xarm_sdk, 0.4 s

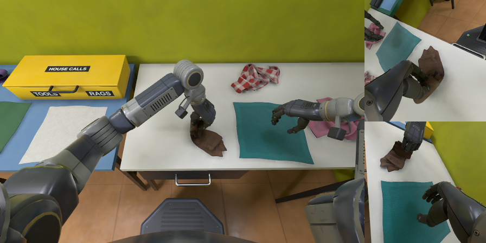R 403 -365 888, 0 0 -100, 70 71 0, 40, tips 15 19 125, 21 75 125, 4 74 125, -13 75 122, -28 77 109. L 436 -57 846, 12 28 -95, 31 90 31, 4, tips 16 -39 124, 21 -57 126, 4 -58 125, -12 -52 122, -28 -53 109. Base. Head 0 58. Camera 102 -2 1405, 53 0 -85, 0 -100 0
right.set_servo_cartesian([403.4, -364.9, 888.4, -179.8, -0.2, 135.3])
right.set_gripper_position(356)
right.move_thumb(14.8, 19.2, 124.7)
right.move_index(21.4, 74.5, 125.4)
right.move_middle(4.2, 74.2, 125.4)
right.move_ring(-12.9, 75.2, 121.8)
right.move_little(-27.8, 76.9, 109.1)
left.set_servo_cartesian([435.6, -56.5, 846.2, 162.1, 0.9, 160.4])
left.set_gripper_position(34)
left.move_thumb(15.5, -38.6, 123.6)
left.move_index(20.9, -57.3, 125.8)
left.move_middle(3.7, -57.5, 124.8)
left.move_ring(-12.3, -51.8, 122.0)
left.move_little(-27.8, -52.7, 109.3)
base.move(0.0, 0.0, 0.0)
head.move(-0.1, 58.0)

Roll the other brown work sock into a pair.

right.set_servo_cartesian([403.3, -375.6, 888.7, -179.8, -0.1, 135.2])
right.move_thumb(14.9, 19.3, 124.7)
right.move_index(21.4, 74.6, 125.3)
right.move_middle(4.3, 74.9, 125.4)
right.move_ring(-13.0, 75.4, 121.9)
right.move_little(-27.7, 77.1, 109.0)
left.set_servo_cartesian([426.1, -76.0, 846.7, 150.1, 0.5, 153.4])
left.set_gripper_position(5)
left.move_thumb(17.4, -58.0, 115.6)
left.move_index(20.0, -43.3, 120.4)
left.move_middle(4.5, -52.9, 122.8)
left.move_ring(-12.8, -51.9, 121.8)
left.move_little(-27.7, -52.7, 109.3)
base.move(-0.1, -0.1, 0.0)
head.move(0.0, 58.0)
